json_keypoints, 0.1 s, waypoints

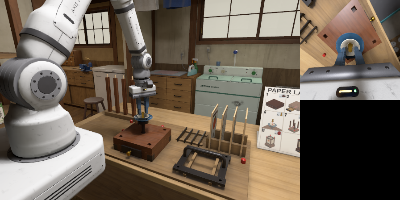R 488 -27 184, 0 1 -100, -84 54 0, 24. Base. Camera -166 -444 482, 83 48 -30, 50 -87 -2
{"arm": {"points": [487.5, -27.7, 304.1, 506.4, -38.8, 184.1, 469.8, -15.3, 184.0]}, "base": [0.0, 0.0, 0.000]}

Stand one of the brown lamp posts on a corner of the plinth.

{"arm": {"points": [525.4, 6.0, 394.1, 551.8, -18.2, 274.2, 501.3, 31.0, 273.9]}, "base": [-0.9, 0.0, 0.000]}
